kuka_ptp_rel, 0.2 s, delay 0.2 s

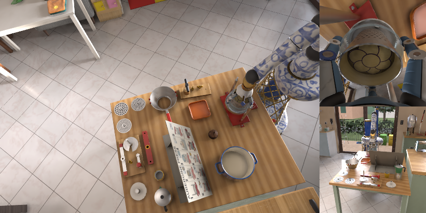R joints 26 29 -7 114 4 38 68, 408 -227 154, -2 -1 -100, -24 -97 2, 138, tips 0 -80 146, 66 35 147, -67 36 147. Torso joints 562. Base. Camera 1073 -229 1264, -30 -32 -90, -56 82 -11

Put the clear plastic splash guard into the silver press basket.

PTP_REL {A1 -0.07, A2 -0.04, A3 -0.01, A4 -0.05, A5 -0.01, A6 0.08, A7 0.07}
GRIP(142.1)
SET_thumb({thumb_x 0.0, thumb_y -3.3, thumb_z 0.0})
SET_index({index_x 4.5, index_y 2.3, index_z 0.0})
SET_middle({middle_x -4.1, middle_y 2.6, middle_z 0.0})
